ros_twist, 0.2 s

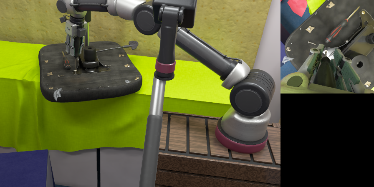R 640 647 192, 10 17 -98, 81 -59 -2, 28. Camera -688 214 830, 84 7 -53, 12 -99 6

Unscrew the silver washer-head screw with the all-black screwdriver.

twist: {linear: {x: 0.000, y: 0.002, z: 0.001}, angular: {x: -0.02, y: 0.00, z: 0.03}}
gripper: {position: 0.019}
